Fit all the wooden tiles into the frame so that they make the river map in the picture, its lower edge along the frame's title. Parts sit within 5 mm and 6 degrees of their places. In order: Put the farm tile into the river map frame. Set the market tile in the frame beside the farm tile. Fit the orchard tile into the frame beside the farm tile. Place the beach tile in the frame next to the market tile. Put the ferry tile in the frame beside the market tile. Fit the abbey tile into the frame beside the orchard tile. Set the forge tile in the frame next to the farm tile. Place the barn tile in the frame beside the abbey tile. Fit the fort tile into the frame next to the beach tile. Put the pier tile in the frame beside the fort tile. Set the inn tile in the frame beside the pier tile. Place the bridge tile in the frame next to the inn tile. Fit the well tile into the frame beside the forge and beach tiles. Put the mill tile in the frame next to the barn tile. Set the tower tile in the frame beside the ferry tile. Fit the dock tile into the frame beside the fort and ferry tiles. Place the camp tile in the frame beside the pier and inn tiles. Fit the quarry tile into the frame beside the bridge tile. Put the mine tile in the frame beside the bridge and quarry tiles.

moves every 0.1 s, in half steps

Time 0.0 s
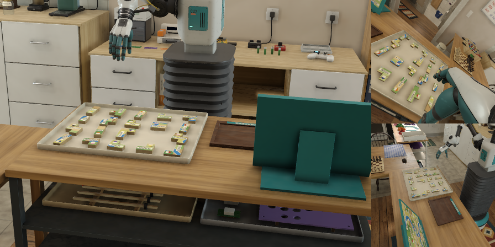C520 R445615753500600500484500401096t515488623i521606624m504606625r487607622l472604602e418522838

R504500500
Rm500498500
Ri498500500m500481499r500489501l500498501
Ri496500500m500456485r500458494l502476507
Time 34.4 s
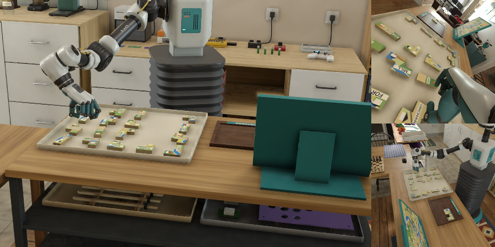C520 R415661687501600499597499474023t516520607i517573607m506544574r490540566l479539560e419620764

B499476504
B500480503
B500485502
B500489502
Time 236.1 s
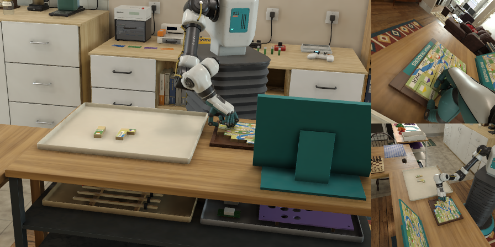C520 R541670700498600504599502485018t517524606i517570607m506543574r490540566l479539560e507644774

R502500501
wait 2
R502492501
R501482503
R495470502500506500500
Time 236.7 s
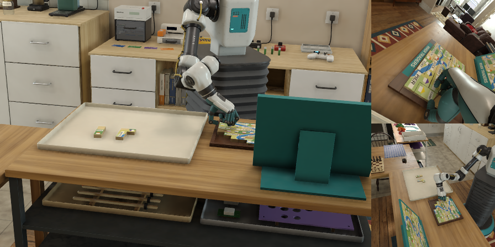C520 R541668701498600504599502485018t517524606i517570607m506543574r490540566l479539560e507644774

R485464499500516500500t500497500i500503500
R467466494500534500500
R450476492500550500500
R438488490498560499500
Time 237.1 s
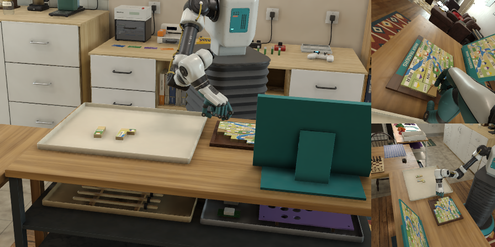C520 R533662699499600504591502460022t517521606i517573608m506543574r490540566l479539560e500644775

R433496490497566501500
R433500490499568502500
R433502490500568500500
R433502490498568499500
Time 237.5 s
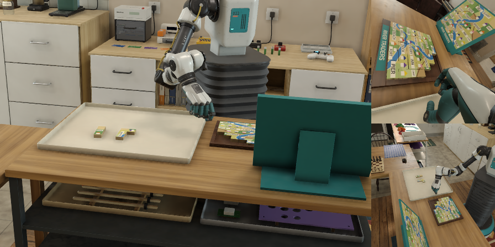C520 R519661697501600503563502422022t517521606i517573608m506543574r490540566l479539560e487644783

R433502490497566501500
R434500488499566502500
R434502488499568502500
R434502488499568502500
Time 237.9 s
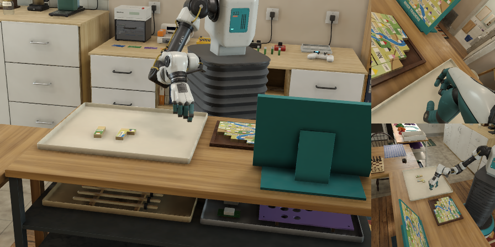C520 R505661694502600502520501402022t517521606i517573608m506543574r490540566l479539560e481644788

R433502490499568502500
R433500490501568503500
R433502490501568503500
R434502488499568502500
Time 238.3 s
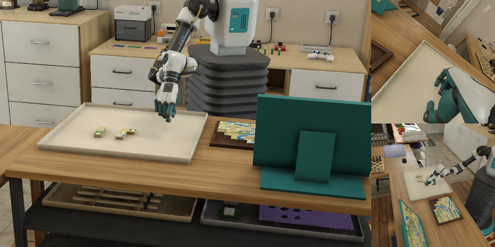C520 R491661692502600501473501404022t517521606i517573608m506543574r490540566l479539560e481644788

R436502489499566502500
R434502488501568503500
R436502489501568503500
R436502489501568503500
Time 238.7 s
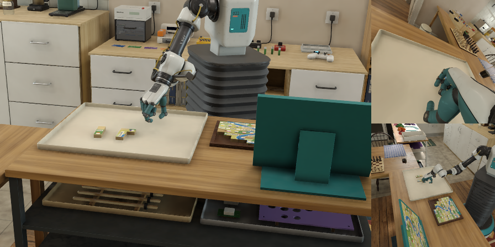C520 R478661689501600499432501427022t517521606i517573608m506543574r490540566l479539560e484643784

R433502490502568501500
R434502488502568501500
R434504488502568501500
R436508489502566501500
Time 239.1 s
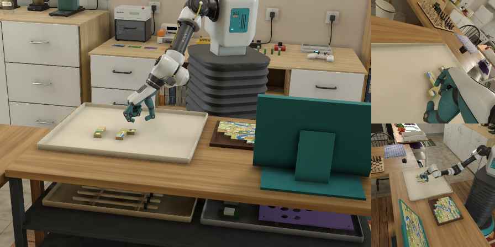C520 R464662687501600500406501466022t517521606i517573608m506543574r490540566l479539560e488639774

R438514490501566503500
R439518491501564503500
R446518490502556501500
R463514494502538501500
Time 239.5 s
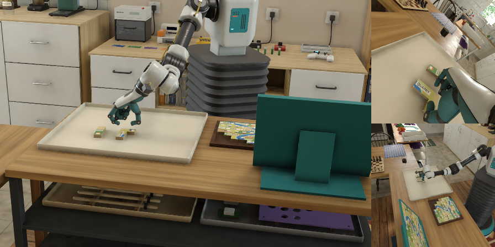C520 R451665684501600500400501507022t517521606i517573608m506543574r490540566l479539560e492630763

R480510499502522501500
hold
R499502502499502502500
hold
